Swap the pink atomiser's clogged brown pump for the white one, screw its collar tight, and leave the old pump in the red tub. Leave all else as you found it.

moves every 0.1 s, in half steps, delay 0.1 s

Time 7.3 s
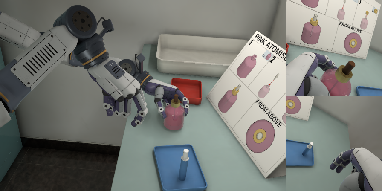C532 R497605396500600500589500455048t515516624i524579625m506579625r490540566l478539560e428579342 L535645456526547416404500471058t514488624i524416625m506415625r490460560l479460554e421620516

R511516543500538500500t502521496i499486498m500487497r500501498l500500498e523472565 L461466454500510500500t503488500i499508500m500507500l500499498e491500515
R513518543500538500500t500506500i500497500m500498500r500499500l500500499e520474569 L445482433500514500500t502491500i499506500m500505500e486508510
R513518541500540500500t500494501i500505501m500503501r500500501l500500501e517474574 L433492419500518500500t502489500m500506500r499499499l500499499
R511518541500538500500t499486502e515478578 L428498414500518500500t502482498i500509499m500508498r499498500
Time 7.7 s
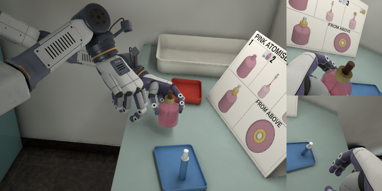C532 R499609405500600500574500433024t516530622i523569624m506571623r490541565l479539558e433574355 L528638447521547414403500476060t515491625i523417625m506415625r490459557l478459552e419620518

R511518541500538500500l500500501e510478579 L428500414500518500500t503471495i499515498m499513497
R511526543500538500500e507484587 L428498416498518500500t504462491i499519497m499518495
R511534541498536498500e501494586 L433502423500516500500t504463492m499517497
R510546534498530498500 L448506438500514500500t503466493i499517498m500516497r500500499
